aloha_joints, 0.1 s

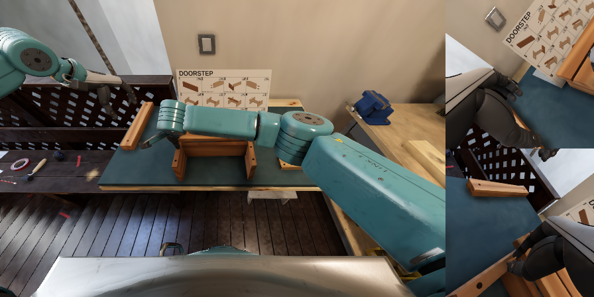R joints 78 -10 -86 75 41 -73 63, 470 170 161, 0 0 -100, 91 42 0, 1, tips 15 36 124, 16 59 126, 7 44 64. L joints 87 66 -74 99 79 -64 16, 532 331 277, 0 0 -100, -95 32 0, 71, tips 15 -4 124, 21 -90 125, 4 -90 125. Torso joints 407. Base. Head 0 52. Camera 114 0 582, 62 0 -78, 0 -100 0
[1.517, 1.144, -1.293, 1.726, 1.386, -1.120, 0.275, 0.74, 0.015, -0.004, 0.124, 0.021, -0.090, 0.125, 0.004, -0.090, 0.125, 1.354, -0.171, -1.502, 1.301, 0.714, -1.283, 1.094, 0.01, 0.015, 0.036, 0.124, 0.016, 0.059, 0.126, 0.007, 0.044, 0.064, 0.407, 0.000, 0.000, 0.000, -0.002, 0.899]

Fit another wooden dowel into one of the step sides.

[1.518, 1.144, -1.293, 1.726, 1.386, -1.120, 0.275, 0.75, 0.015, -0.004, 0.124, 0.021, -0.090, 0.125, 0.004, -0.091, 0.125, 1.354, -0.171, -1.501, 1.302, 0.714, -1.283, 1.094, 0.06, 0.015, 0.033, 0.124, 0.015, 0.062, 0.125, 0.006, 0.044, 0.064, 0.407, 0.000, 0.000, 0.000, 0.000, 0.897]
